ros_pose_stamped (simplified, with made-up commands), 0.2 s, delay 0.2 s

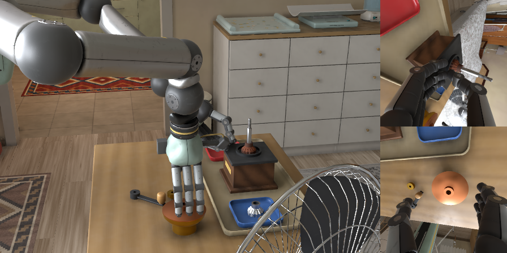R 410 -460 109, 5 17 -98, -26 -95 -18, 126, tips 0 -75 145, 23 73 146, 0 73 146, -23 73 146. L 625 -281 105, 51 -60 -62, 39 -48 79, 0, tips 0 16 144, 23 -1 146, 0 2 140, -23 -2 145. Base. Camera -12 -1372 663, 40 83 -38, 90 -44 -1
right_pose: {position: {x: 0.4103, y: -0.4600, z: 0.1087}, orientation: {x: -0.987, y: 0.134, z: -0.015, w: 0.089}}
right_gripper: {position: 0.1261}
right_thumb: {thumb_x: 0.0000, thumb_y: -0.0746, thumb_z: 0.1448}
right_index: {index_x: 0.0230, index_y: 0.0732, index_z: 0.1463}
right_middle: {middle_x: 0.0000, middle_y: 0.0731, middle_z: 0.1462}
right_ring: {ring_x: -0.0230, ring_y: 0.0730, ring_z: 0.1464}
left_pose: {position: {x: 0.6254, y: -0.2807, z: 0.1047}, orientation: {x: 0.846, y: 0.306, z: 0.151, w: 0.410}}
left_gripper: {position: 0.0000}
left_thumb: {thumb_x: 0.0000, thumb_y: 0.0158, thumb_z: 0.1441}
left_index: {index_x: 0.0230, index_y: -0.0013, index_z: 0.1455}
left_middle: {middle_x: 0.0000, middle_y: 0.0017, middle_z: 0.1404}
left_ring: {ring_x: -0.0230, ring_y: -0.0020, ring_z: 0.1455}
base: {forward: 0.0000, left: 0.0000, turn_left: 0.000}

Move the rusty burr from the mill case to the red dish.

right_pose: {position: {x: 0.4120, y: -0.4611, z: 0.1088}, orientation: {x: -0.987, y: 0.134, z: -0.013, w: 0.090}}
right_thumb: {thumb_x: 0.0000, thumb_y: -0.0745, thumb_z: 0.1449}
right_index: {index_x: 0.0230, index_y: 0.0792, index_z: 0.1443}
right_middle: {middle_x: 0.0000, middle_y: 0.0730, middle_z: 0.1463}
right_ring: {ring_x: -0.0230, ring_y: 0.0800, ring_z: 0.1444}
left_pose: {position: {x: 0.6285, y: -0.2828, z: 0.0935}, orientation: {x: 0.845, y: 0.306, z: 0.151, w: 0.413}}
left_gripper: {position: 0.0069}
left_thumb: {thumb_x: 0.0000, thumb_y: 0.0148, thumb_z: 0.1431}
left_index: {index_x: 0.0230, index_y: -0.0030, index_z: 0.1460}
left_middle: {middle_x: 0.0000, middle_y: -0.0112, middle_z: 0.1453}
left_ring: {ring_x: -0.0230, ring_y: -0.0021, ring_z: 0.1454}
